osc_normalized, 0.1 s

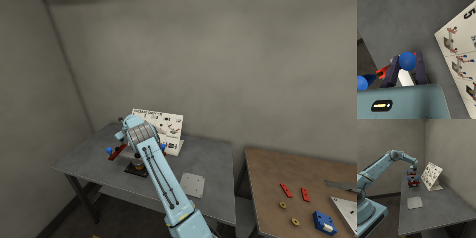R 844 -46 174, 61 22 -77, 35 -94 1, 34. Base. Camera 11 129 746, 68 -54 -50, -62 -79 0

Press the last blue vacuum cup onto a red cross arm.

[0.000, 0.001, -0.011, 0.000, 0.000, 0.000, 0.30, 0.000, 0.000, 0.000]
